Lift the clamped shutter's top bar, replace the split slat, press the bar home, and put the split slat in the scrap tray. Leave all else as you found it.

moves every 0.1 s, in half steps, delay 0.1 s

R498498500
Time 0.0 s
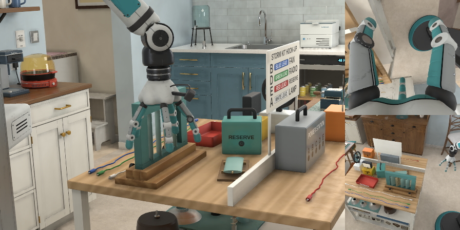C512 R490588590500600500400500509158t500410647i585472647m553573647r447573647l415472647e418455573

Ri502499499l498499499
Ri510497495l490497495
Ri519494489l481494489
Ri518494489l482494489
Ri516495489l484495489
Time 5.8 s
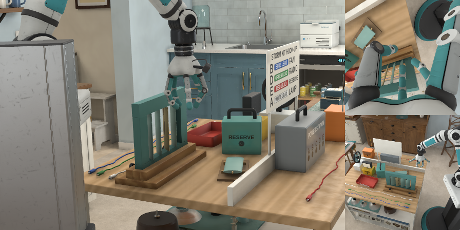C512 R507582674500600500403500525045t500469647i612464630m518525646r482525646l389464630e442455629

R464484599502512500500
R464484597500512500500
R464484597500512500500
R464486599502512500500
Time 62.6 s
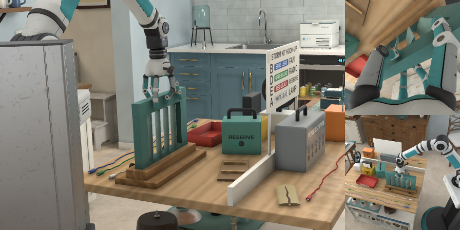C512 R487591730502600499411502546024t500482645i589471645m508519645r491519645l411471645e443470659

R498492498
hold
hold
hold
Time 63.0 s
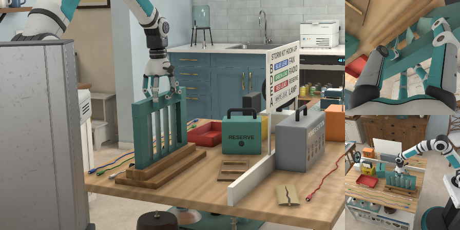C512 R487591730502600499411502546024t500482645i589471645m508519645r491519645l411471645e443470659

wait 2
R498494498t500516491m494487493r507488493
R498496498t500500499m500499500r500499500
R498498498t500499500m500501500r499500500
Rr499500500
Rt500501499m501500499r499500499
R500496498t500500499i502500499m501501499r499501499l498500499
R500478498t500495500i503499499m504504500r497504500l497499499
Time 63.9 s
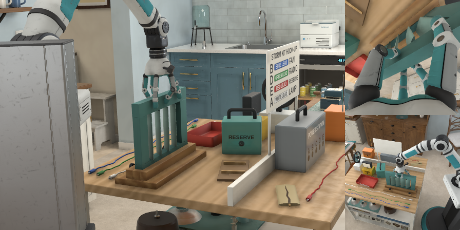C512 R487591730501600499411502546029t500479646i589471645m509521645r490521645l411471645e443470659

R500458496t500489500i513496493m509507501r492508501l488496493
R505438492t500486500i516495491m511508501r490509501l487496492
R513432485t500487500i515495490m510509501r490509501l485495490
R539454461500496502500t500489501i512496491m508508501r492508501l489496492
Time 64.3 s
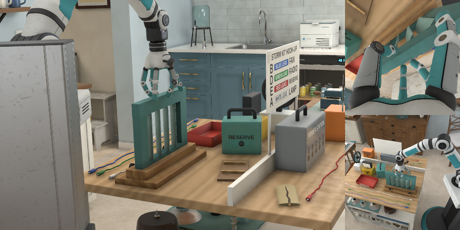C512 R487583730501600499411502546047t500469646i599468640m517526646r483527646l402468640e441467655

R565486437500492502500i508498493m505505501r495504501l491497493
R580508426500492502500l494498495
R582518428500492502500i502500498
R578530432500492502500i502499498
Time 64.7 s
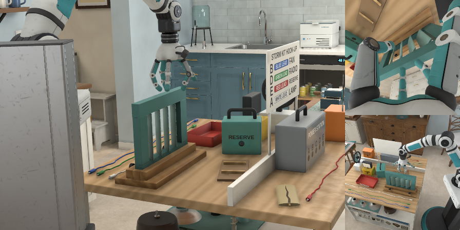C512 R499578718500600500409500542067t500458647i610465632m524534647r476534647l389464631e445464649

R574540434500492500500i502499498
R571550436498492498500i502499497
R569554437498492498500i504499496
R567556439500492498500i504499496
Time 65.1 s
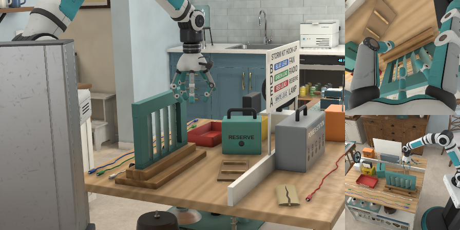C512 R518588703499600499407500535068t500458647i609465633m524534647r475534647l387463629e457469646

R567558439500492498500i504499496
R567558437500492500500
R567556439500492498500
R567556439500494498500
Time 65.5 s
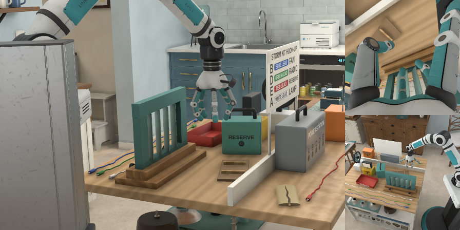C512 R532599691499600499405499530068t500458647i609465633m524534647r475534647l387463629e465475645

R567556439500492498500
R567556439500492498500
R567556439500492498500
R567556439500494498500
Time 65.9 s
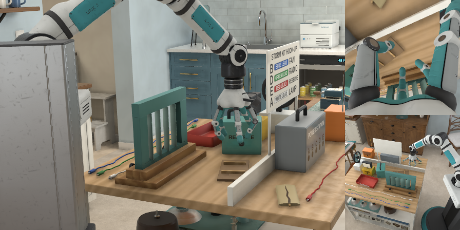C512 R547612678499600499403500524068t500458647i608465633m524534647r475534647l387463629e477486642

R567556439500492498500
R567556439500492498500
R565556439500492498500
R565554441502492498500
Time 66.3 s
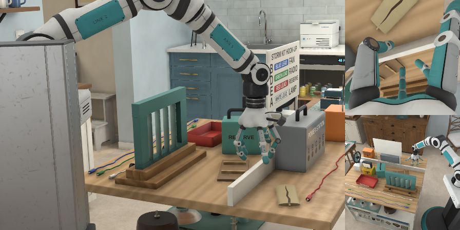C512 R562625665500600499402500519068t500458647i608465633m524534647r475534647l387463629e488500637

R563552445502494498500
R550542454500496498500
R535530467500496498500
R517514483
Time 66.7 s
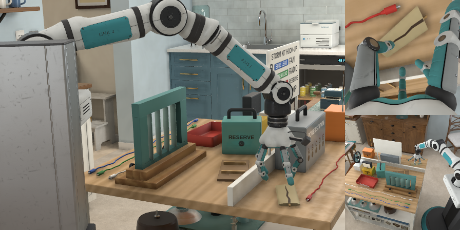C512 R576637654499600500401499514068t500458647i608465633m524534647r475534647l387463629e495516631

hold
hold
hold
hold
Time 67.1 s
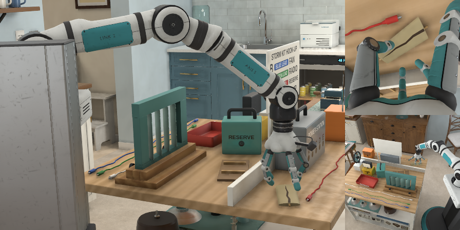C512 R578639652500600500401500513068t500458647i608465633m524534647r475534647l387463629e496519630

hold
hold
R496496502
hold
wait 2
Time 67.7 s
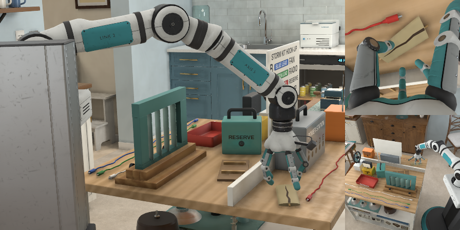C512 R578639652500600500401500513068t500458647i608465633m524534647r475534647l387463629e496519630

R498514500
R498530500498498500500
R498530500
R500522500500500498500
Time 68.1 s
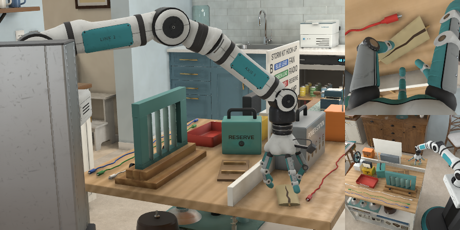C512 R578642652500600500401500512068t500458647i608465633m524534647r475534647l387463629e496522630

R498520500
R496520498
R498520500
R500518500
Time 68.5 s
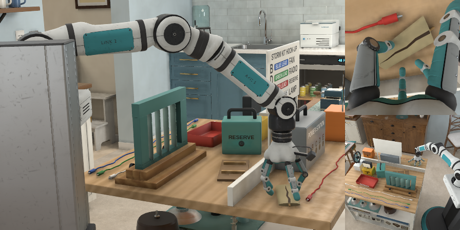C512 R578647652500600500401501512068t500458647i608465633m524534647r475534647l387463629e497526631

R498512500
hold
hold
hold
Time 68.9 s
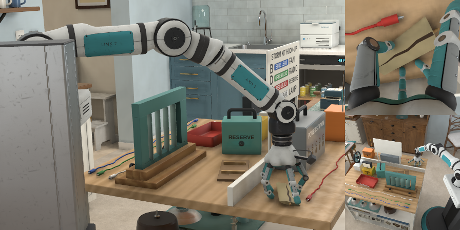C512 R578650652501600500401501512067t500458646i608465633m524534647r475534647l387463629e497528631

R496502498i504498496m498497500r503497500
R498502498m497496500r504495500
Rm497496500
R498500498m497496500r503495500
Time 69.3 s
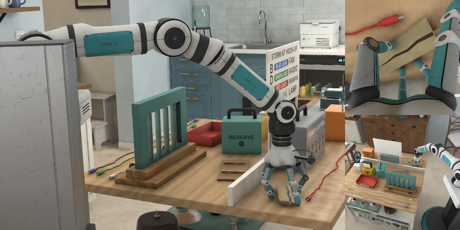C512 R579650652502600500401502512063t500459646i609465633m523532647r477531647l387463629e497528631

R498500498m497496500r503495500
R500502498m497496500r503495500
Ri503499497m497496500r504495500
R498500498m497496500r504495500
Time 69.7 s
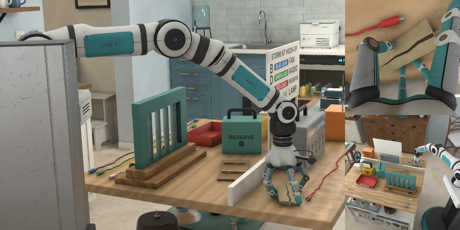C512 R579650652501600500401501512054t500458646i610464632m519527647r481525647l387463629e497530631

R500500498m497496500r504495500
Rm497496500r504495500
Rm497496500r503495500
R500500498m497496500r503495500
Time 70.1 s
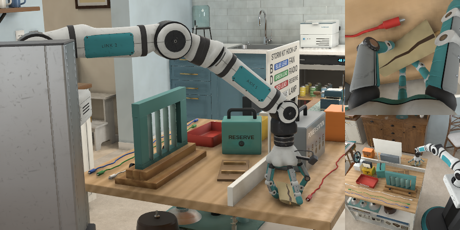C512 R580650652501600500401501512046t500458647i610464632m516522647r486520647l387463629e497530630

Rm497496500r503495500
R500500498m497495500r503495500
Rm497495500r503495500
R500500498m497495500r504495500
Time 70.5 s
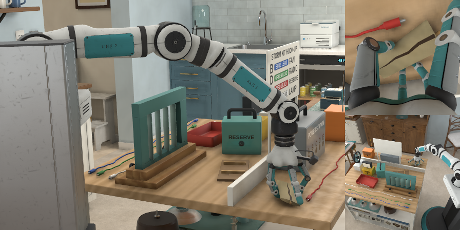C512 R580650652501600500401501512040t500458647i610464632m513518647r489515647l387463629e497531630

R502500498m496495500r504495500
Rm496495500r504495500
R500500498m496495500r503495500
R500500498m496495500r503494500
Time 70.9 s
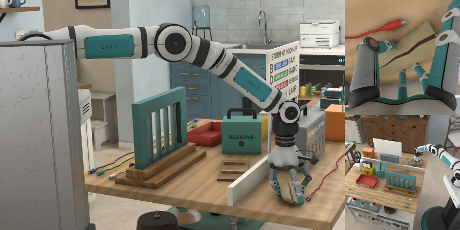C512 R581650652501600500401501512031t500458647i610464632m509512647r493510647l387463629e497532630

Rm496495499r504494501
R500500500m495494501r504495501
R500502500t500502500m494494501
R502504498t500513497i501500499m491490492r508489494l501501501
